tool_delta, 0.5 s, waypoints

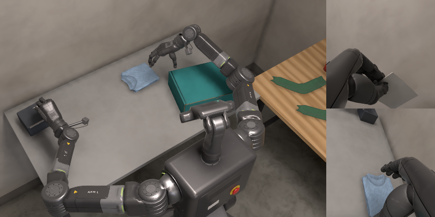R 45 1367 1283, -10 99 -8, -99 -11 -4, 96, tips 15 -12 123, 21 105 124, 4 106 125, -13 107 121, -28 103 103. L -465 1349 1024, -55 50 68, 31 87 -39, 0, tips 15 -41 123, 20 -51 126, 4 -51 124, -12 -49 120, -27 -48 109. Base. Camera 1560, 3 80 60, 100 -3 0

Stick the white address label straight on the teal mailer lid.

R500500500t501500500i500500500m500500500r500500500l500501500 L579508446500503501501t502484494i500513494m500506497l500500500 B500500500
